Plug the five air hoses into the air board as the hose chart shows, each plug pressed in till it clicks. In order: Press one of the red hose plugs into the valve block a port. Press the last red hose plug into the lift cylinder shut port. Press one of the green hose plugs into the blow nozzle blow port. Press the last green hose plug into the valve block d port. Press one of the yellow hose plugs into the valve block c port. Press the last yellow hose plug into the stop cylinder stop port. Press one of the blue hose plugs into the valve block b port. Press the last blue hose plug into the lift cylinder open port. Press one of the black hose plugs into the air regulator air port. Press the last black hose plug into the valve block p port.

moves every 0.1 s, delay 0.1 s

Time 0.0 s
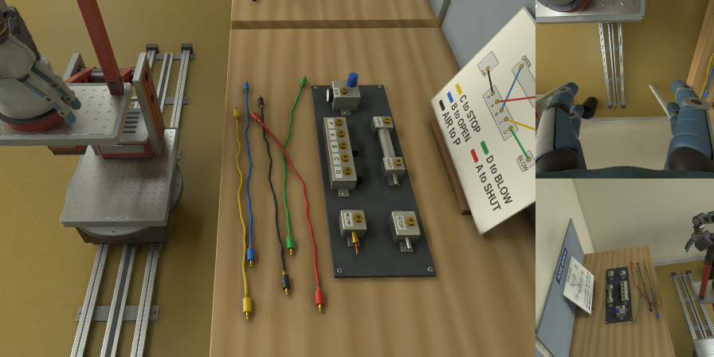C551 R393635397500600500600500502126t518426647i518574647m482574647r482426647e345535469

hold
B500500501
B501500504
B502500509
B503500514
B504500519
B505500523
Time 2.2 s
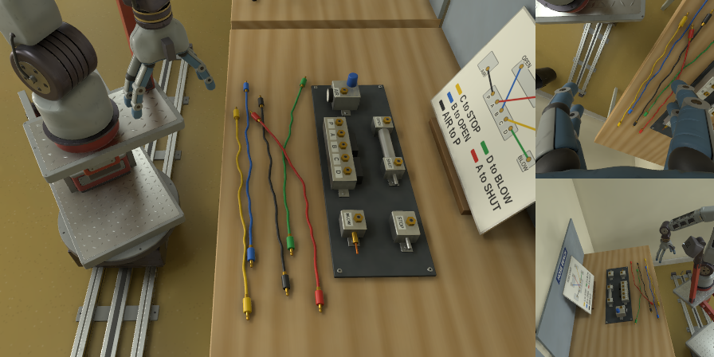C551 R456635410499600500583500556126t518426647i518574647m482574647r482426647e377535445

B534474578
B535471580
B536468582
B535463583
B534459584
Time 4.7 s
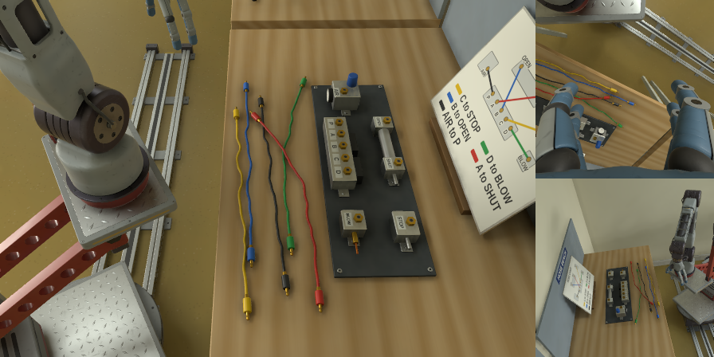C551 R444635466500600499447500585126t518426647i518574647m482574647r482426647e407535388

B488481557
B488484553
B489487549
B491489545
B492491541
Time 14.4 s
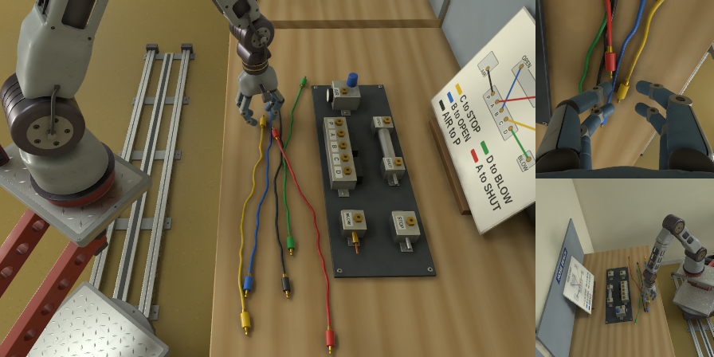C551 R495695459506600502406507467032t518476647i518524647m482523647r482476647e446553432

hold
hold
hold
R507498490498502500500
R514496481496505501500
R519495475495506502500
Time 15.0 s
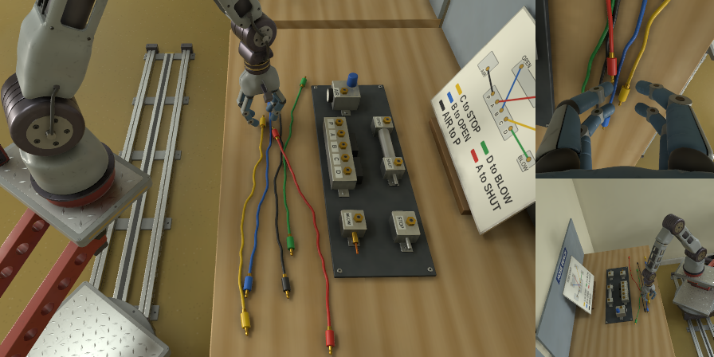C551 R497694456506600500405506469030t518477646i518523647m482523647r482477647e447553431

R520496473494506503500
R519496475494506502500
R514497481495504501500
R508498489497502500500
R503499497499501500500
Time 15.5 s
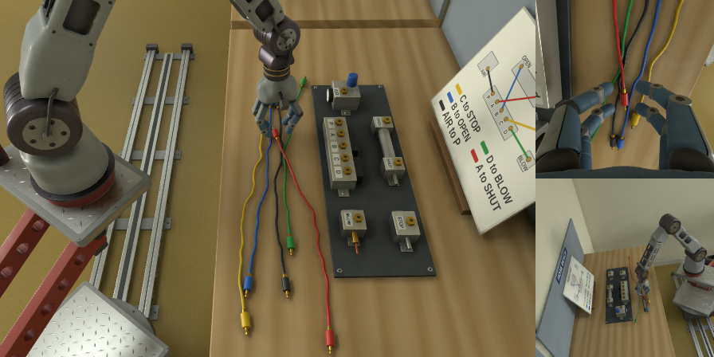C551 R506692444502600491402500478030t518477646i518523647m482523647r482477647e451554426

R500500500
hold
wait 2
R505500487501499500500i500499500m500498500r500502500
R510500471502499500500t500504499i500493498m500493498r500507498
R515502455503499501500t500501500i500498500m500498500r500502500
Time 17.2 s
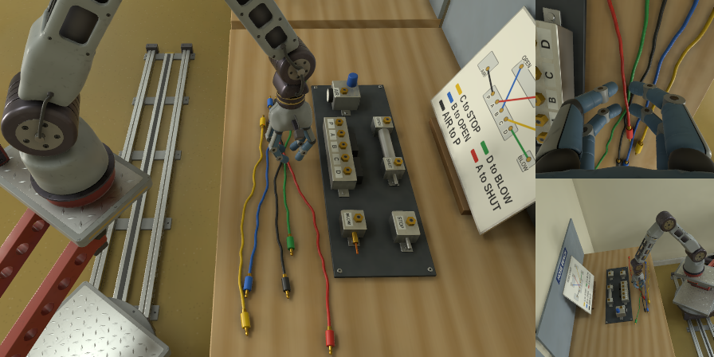C551 R512693423502600493402500479017t518482646i518515645m482515645r482485646e456555415

R508507473502517500500
R509510470502516500500
R507513473501511500500
R506515480500506500500
R503515489500503500500
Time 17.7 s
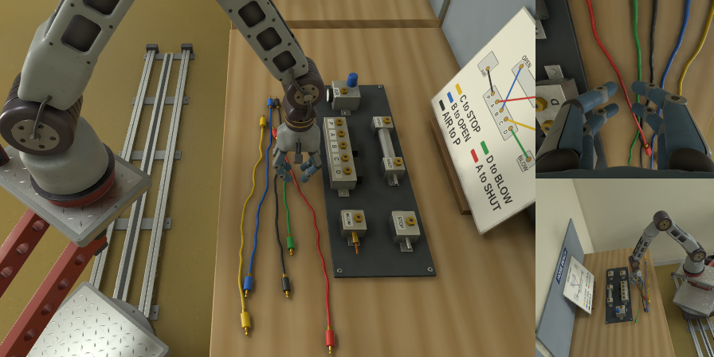C551 R516697410500600495400500504019t518482646i518517646m482518647r482482647e461558408

R501513496
R500510500
R500507501t500502500i500499500m500498500r500502500
R500505501t500505500i500495500m500496500r500505500
hold
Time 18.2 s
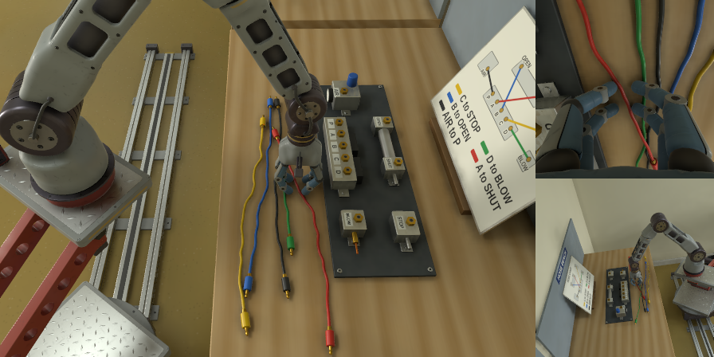C551 R517703407500600495400500507019t518482646i518517646m482518646r482483646e465561407

Rt500505500i500495500
Rt500505500i500495500m500496500r500505500
Rt500505500i500495500
Rt500505500i500495500r500504500
Rt500505500i500495500m500496500r500504500
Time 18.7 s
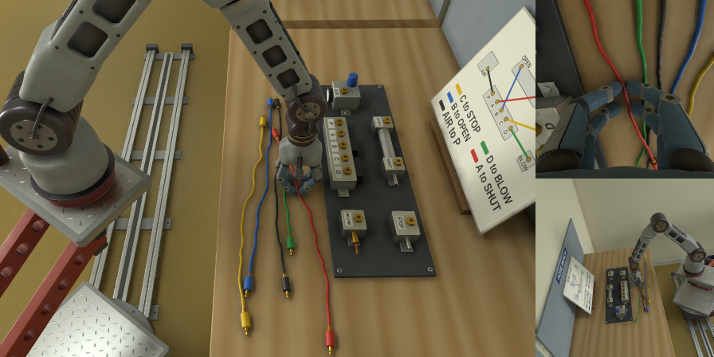C551 R517703408500600496400500507005t518490647i518510647m482516646r482487646e465561406

Rt500505500i500495500r500504501
Rt500506500i500494500r500504501
Rt500507499i500493499m500496500r500504500
Rt500502499i500492499m500496500r500505500
Ri500497498m500495500r500506500
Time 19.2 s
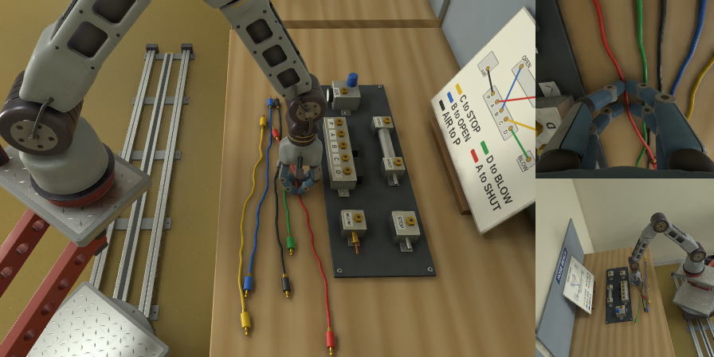C551 R517703408500600496400501507000t519493648i518508648m482514646r482491647e465561407

Rm500495500r500505500
Rm500495500r500505500
Rm500494500r500506500
hold
Ri500498499m500493499r500505499
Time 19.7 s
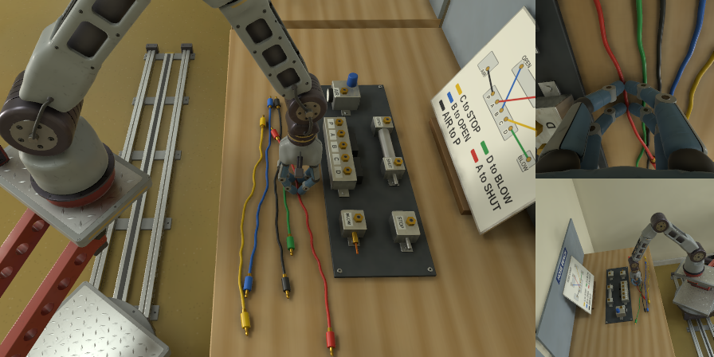C551 R517702408500600496400501507000t518492648i518508648m482513647r482495648e465561406

Rm500492499
hold
Rm500492499
Rt500506497i500493497m500492496r500508496
Rt500511495i500486493m500485493r500516492
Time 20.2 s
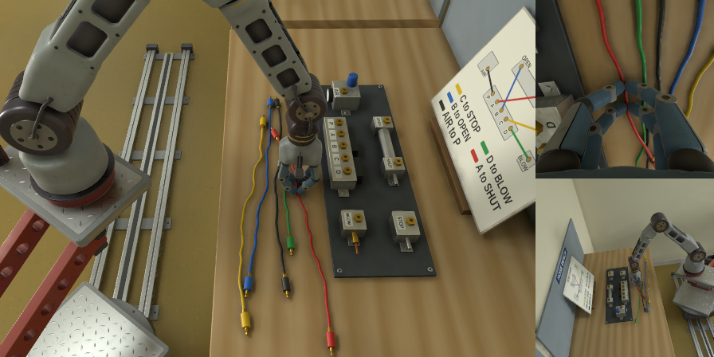C551 R517702408500600496400500507000t519493648i518508647m482512648r482495648e465561406

Rt500516492i500479489m500478489r500523488
Rt500516492i500478488m500476489r500523487
hold
hold
hold
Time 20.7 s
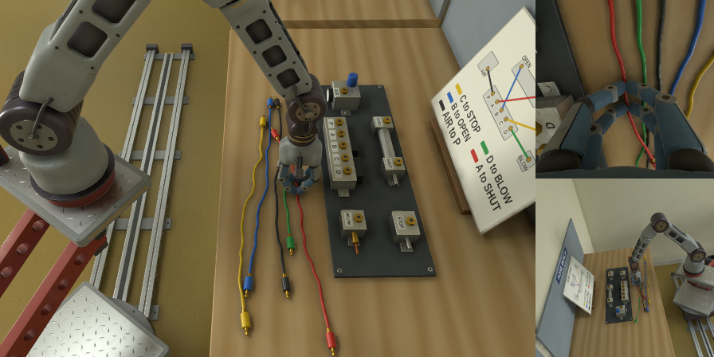C551 R517702408500600496400500507000t519495647i518507647m482512647r482496647e465561406

hold
R499500500
R499494500
R500485502
R500476505
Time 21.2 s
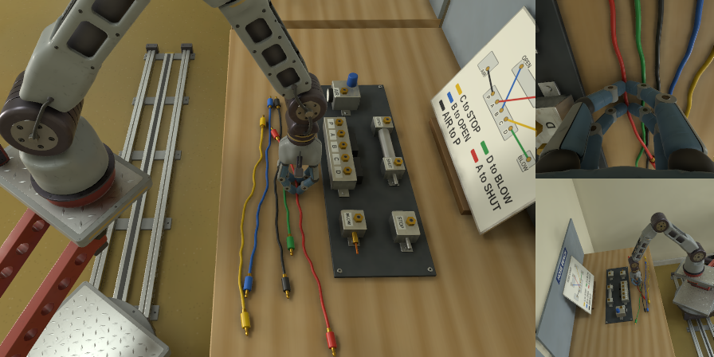C551 R517702408500600496400500507000t519495647i518507647m482512647r482496647e464560406

R501467509500501500500
R502460511
R504459513500501500500
R507462514500502500500
R510469513
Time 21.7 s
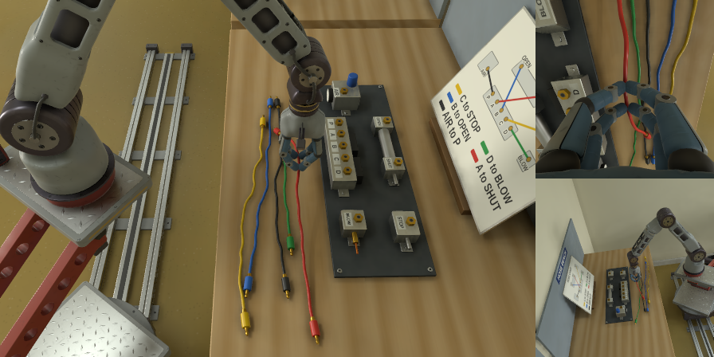C551 R518684412500600495400501508000t519496647i518507647m482512647r482496647e453552408

R511476510
R510485506
R508493503500501500500
R505498502
hold
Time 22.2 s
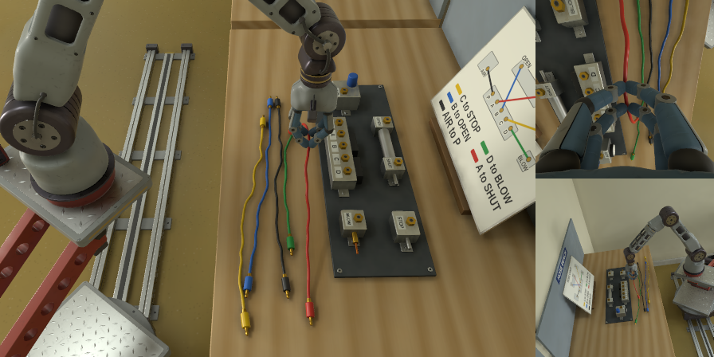C551 R523672417500600495401501510000t519496647i518507647m482512647r482496647e450550409

hold
hold
hold
R502494499
R505489498
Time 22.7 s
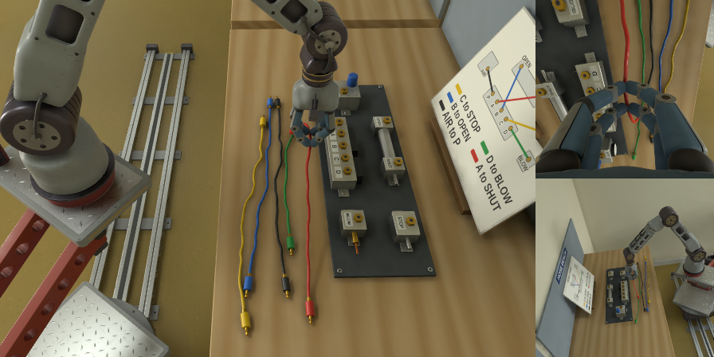C551 R523672417500600495401501510000t519496647i518507647m482512647r482496647e450550410

R510490497
R513495497
R513500496
R511505495499501500500
R507510494
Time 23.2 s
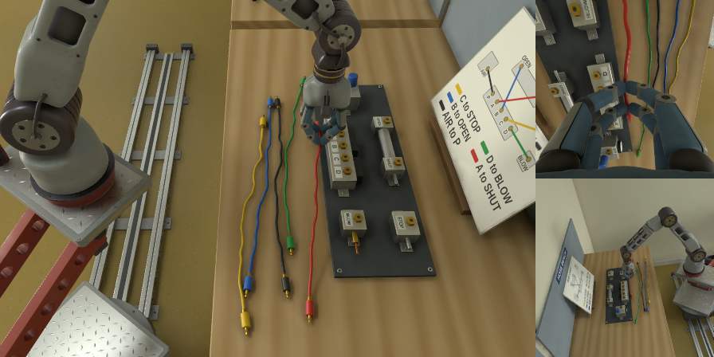C551 R529669415500600495401501511000t519496647i518507647m482512647r482496647e452551409

R503513494500501500500
R500515493500501500500
R496518492
R492522488499501500500
R488526483
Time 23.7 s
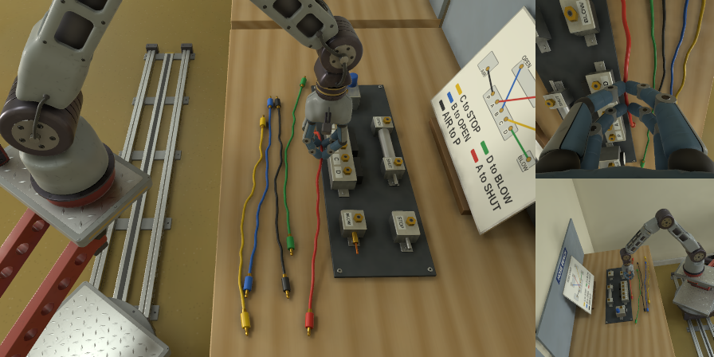C551 R529677411500600494401500512000t519496647i518507647m482512647r482496647e456554408

R485531479499501500500
R483534478499502500500
R485534481
R488530485500501500500
R492524490
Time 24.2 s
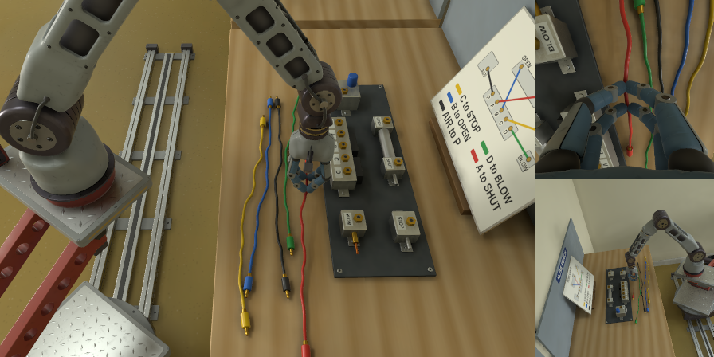C551 R522694401499600493401500515000t519496647i518507647m482512647r482496647e461558404

R495517493
R497510497
hold
R500500500499500500500
hold
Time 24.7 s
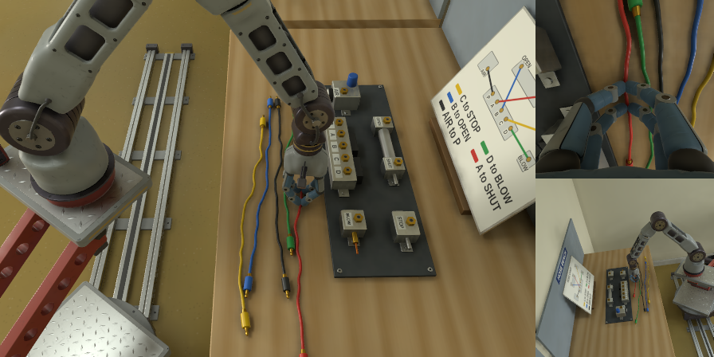C551 R520701398499600493401500515000t519496647i518507647m482512647r482496647e465561402

hold
hold
Rt500513493i500479489m500477489r500522488
Rt500506496i500487493m500485493r500513492
R500499501t500492499i500503498m500499498r500495498
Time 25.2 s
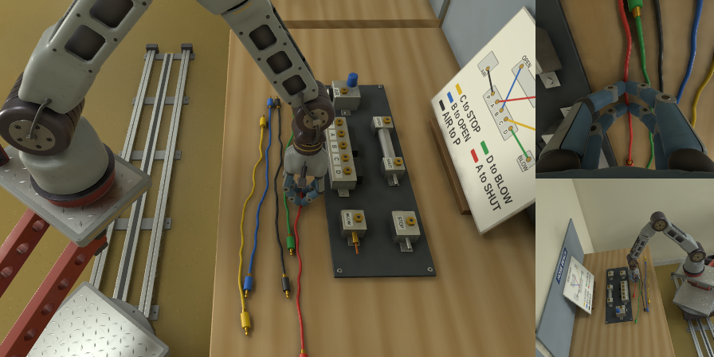C551 R520701398499600492401500515000t519496647i518507647m482512647r482496647e465561402

Rt500483500i500515499m500510499r500482499
Rt500482501i500519501m500513500r500481500
Rt500488501i500515502r500483501
Ri500507501m500506500r500493500
Ri500502500m500501500
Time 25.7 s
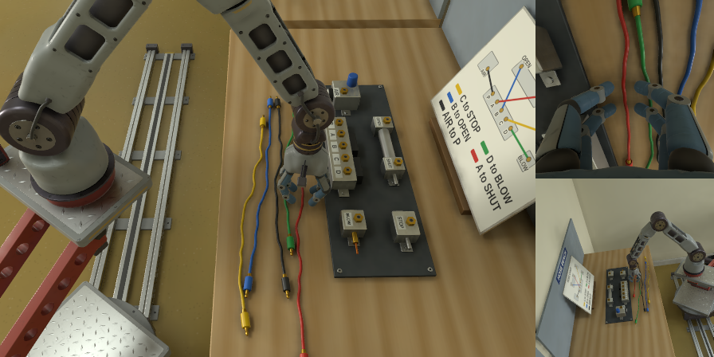C551 R520701399499600492401500515029t519477647i518522647m482523647r482477647e465561403

hold
R500499500
R500497500
R500494502
R501491505501501500500
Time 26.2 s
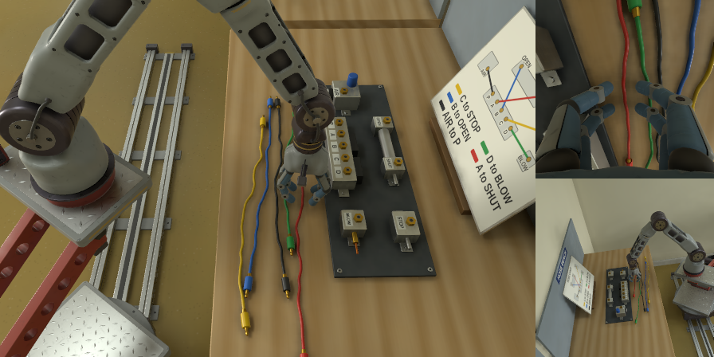C551 R520700399499600492401500515030t519477647i518523646m482523647r482477646e465561403

R502487514
R502485525501502500500
R503486540502503500500
R505489551503504499500
R505495554504504499500
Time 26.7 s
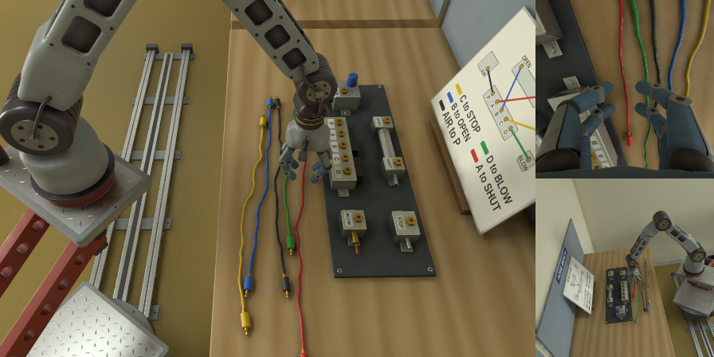C551 R521693413499600495402500519030t519477647i518523646m482523647r482477646e461558408

R505499550504504500500
R504500539503503500500
R502500526502502500500
R501500512
hold
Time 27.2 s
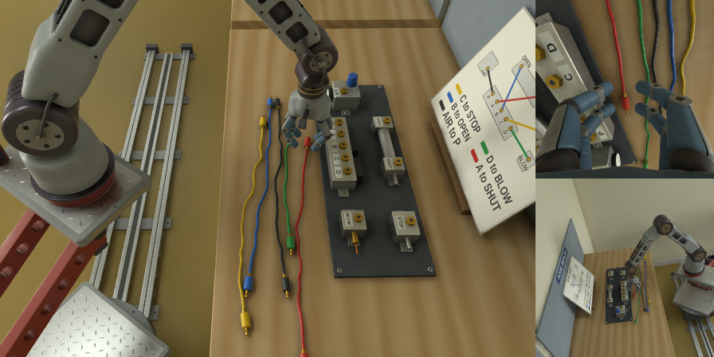C551 R523692434500600499403500525030t519477647i518523646m482523647r482477646e461559418

R500500500
hold
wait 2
R500510500501496496500
R501519501501492494500
R501523501501493495500
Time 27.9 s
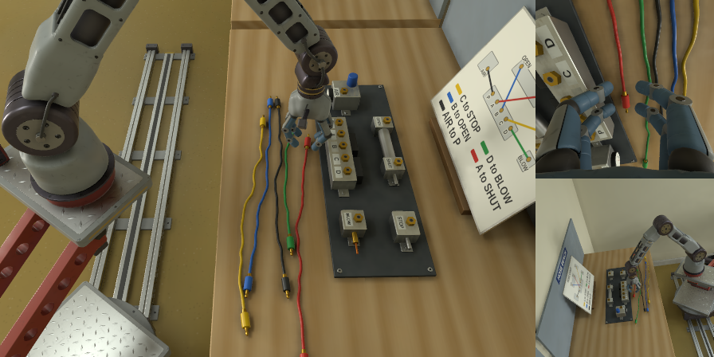C551 R523694434502600500403502522030t519477647i518523646m482523647r482477646e461560418

R501521501501495496500t500502500i500499500m500499500r500501500
R501516501t500503499i500496499m500496499r500504499
R501512501t500508498i500489497m500488497r500510497
R501508500t500515494i500479492m500478492r500519493
Rt500521491i500472488m500471486r500527487
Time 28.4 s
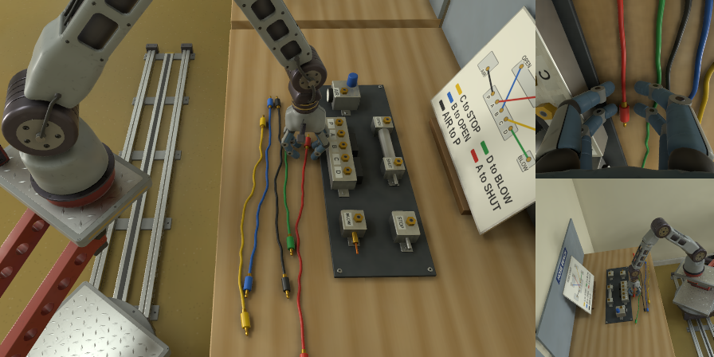C551 R524703435508600502401507515024t519480646i518520645m482519646r482482645e465563420

R500504500t500523489i500470484m500468482r500532483
Rt500523488i500470481m500464478r500537477
Rt500529481i500461471m500456468r500544467
Rt500529481r500544467
Ri500461470
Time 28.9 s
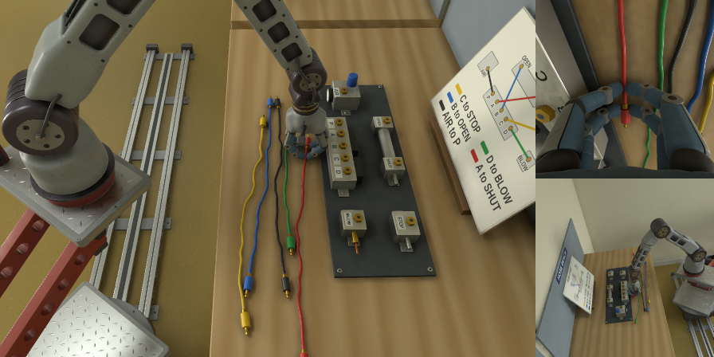C551 R524704435508600502401508515002t519491643i518508642m482512643r482488643e466564420

hold
hold
R500486500500499498500
R501470500498496497500
R503466502489489498500i500460469r500544467
R505472505478482500500
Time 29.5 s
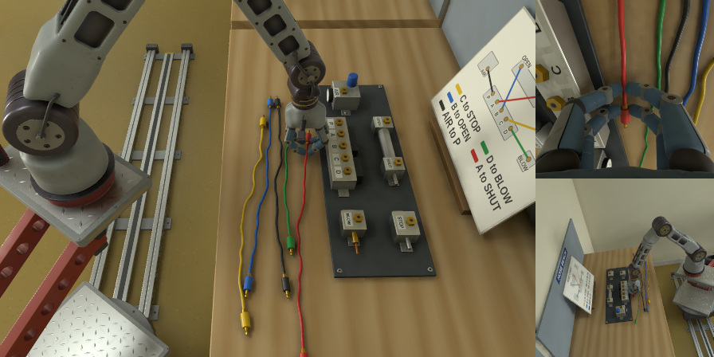C551 R524697435511599501401510512002t519491643i518508642m482512643r482488643e462560419

R505475506471478499500m500456467
R506476506468478496500
R506479507467479493500t500530480
R506481508467480491500
R505483508467480489500
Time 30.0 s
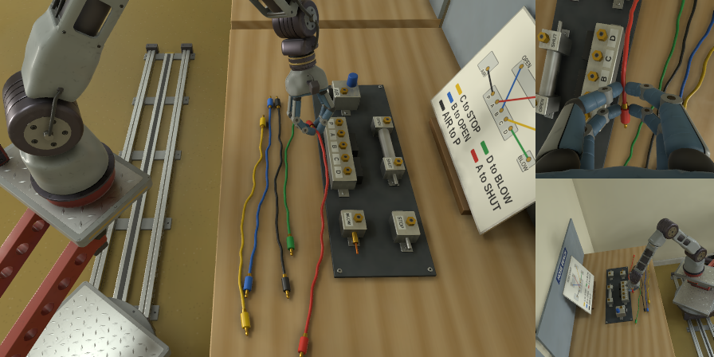C551 R527684436523588458405510469001t519490643i518508642m482512643r482488643e455559433

R505485508468480487500
R506486508470479485500
R507488507471478483500
R509490506474476482500
R510492505477474481500
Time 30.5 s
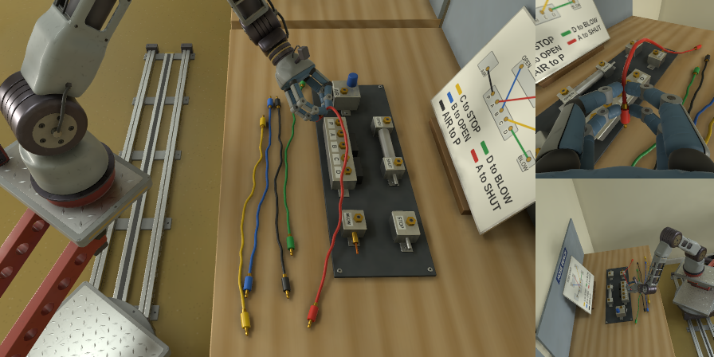C551 R532674439562545435427503432001t519490643i518508642m482512643r482488643e454566449

R512494502483473481500
R514498500488474483500
R517505497494481487500
R519510496498489491500
R513507496
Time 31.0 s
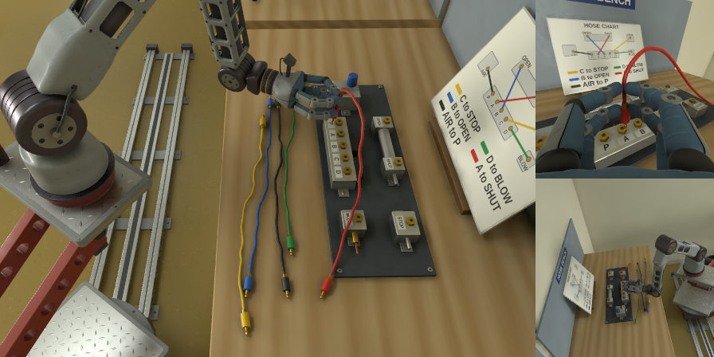C551 R540671441593505463464498407001t519491643i518508642m482512643r482488643e463576451

R504503498500498499500
hold
hold
hold
hold
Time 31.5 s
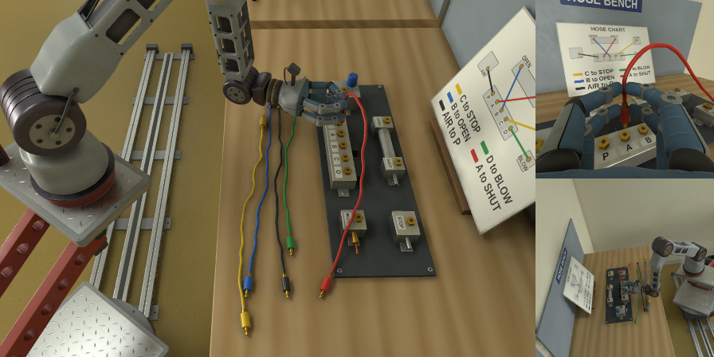C551 R543673441595501468468499405001t519491643i518508642m482512643r482488643e467580450

hold
R500505501
R499510501501500501500
R501511501
R503508499
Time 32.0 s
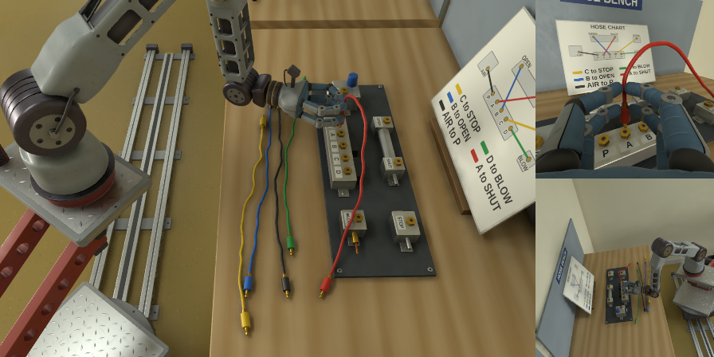C551 R543675441595502468468499405001t519491643i518508642m482512643r482488643e468581450

R504508499
R503508499
R501508500
R500507500
R500505500
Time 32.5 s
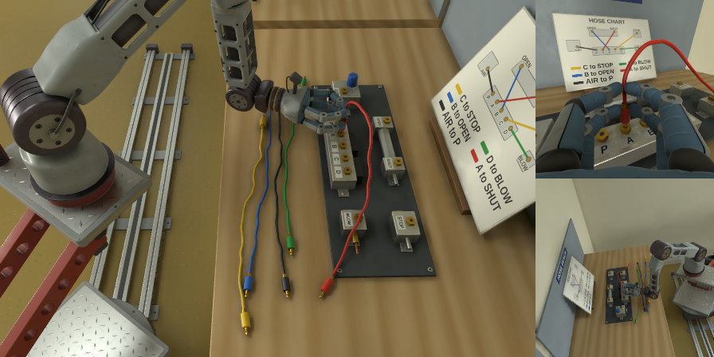C551 R544680440595502468468500405001t519491643i518508642m482512643r482488643e471585451

hold
hold
R500501500
R501499500
R501501500
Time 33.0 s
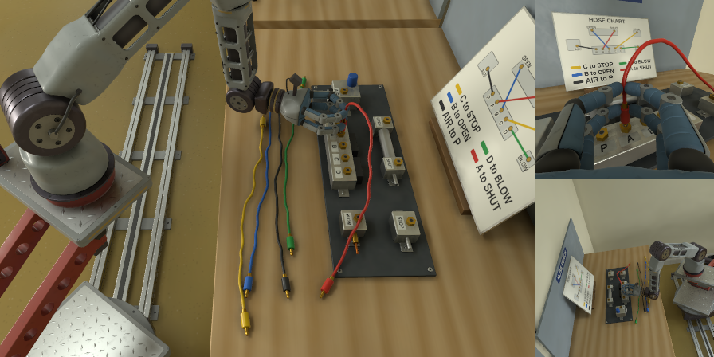C551 R544680440595502468468500405001t519491643i518508642m482512643r482488643e471586451

R501504500
R500508500
R500511500
R500511500
R500513499
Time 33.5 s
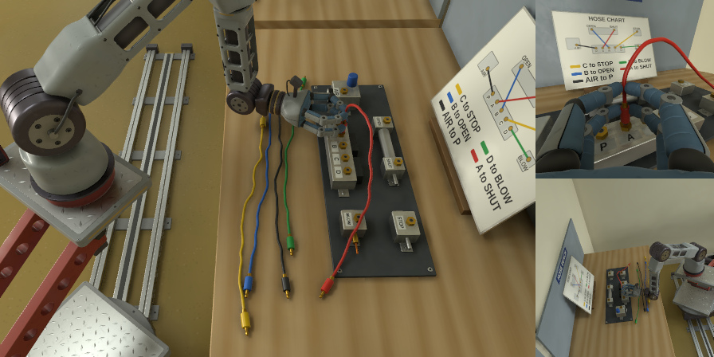C551 R545682440595501468468500405001t519491643i518508642m482512643r482488643e472588452

R500514499
R500514500
hold
hold
R501507499
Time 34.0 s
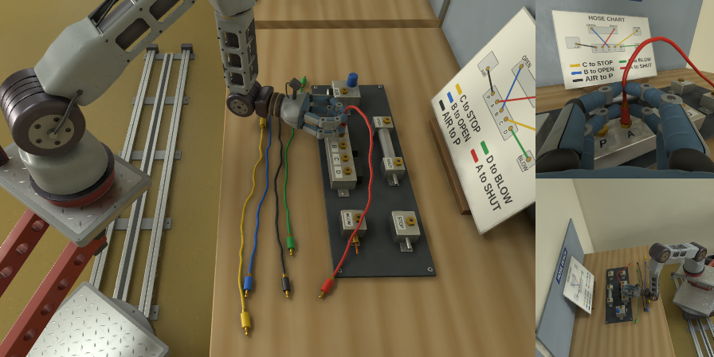C551 R544683441595501468468500405001t519491643i518508642m482512643r482488643e473590452

R501503499
R501500499
R501498499
R501498500
R501498500
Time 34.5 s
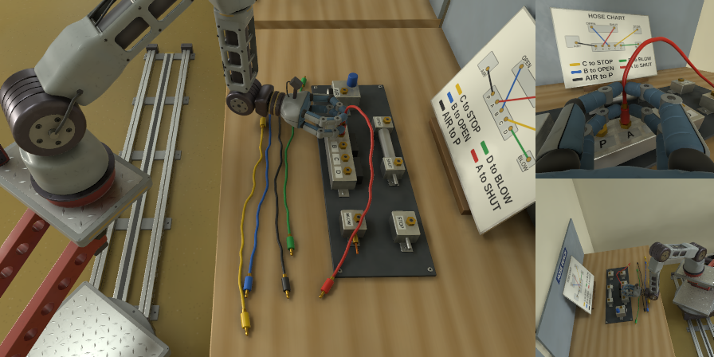C551 R545683440595503468468500405001t519491643i518508642m482512643r482488643e472588452

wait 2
R500499500t500527483i500464473m500459471r500541471
R499500501t500513494i500480490m500475488r500525488
Rt500496502i500503502m500498501r500502501
R497498501t500490504i500512505m500508503r500493503
R487490500500500501500t500489503i500515504m500509502r500492502
R477480496503502502500t500493503i500512504m500507502r500494502
